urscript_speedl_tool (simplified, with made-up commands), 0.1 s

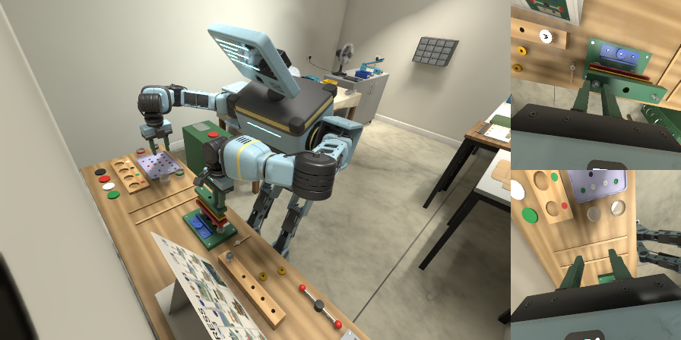R -378 540 886, 0 100 1, 76 -1 65, 46. L -99 582 626, -1 100 -2, -65 1 76, 22. Base. Camera 761, 3 58 82, 100 -5 0

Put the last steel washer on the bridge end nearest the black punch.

right: speedl(in_tool([0.000, 0.000, 0.000, 0.00, 0.00, 0.00]), a=5)
right: rq_move(149)
left: speedl(in_tool([-0.029, -0.107, -0.067, -0.02, 0.48, 0.00]), a=5)
left: rq_move(199)
set_base([0.000, 0.000, 0.00])
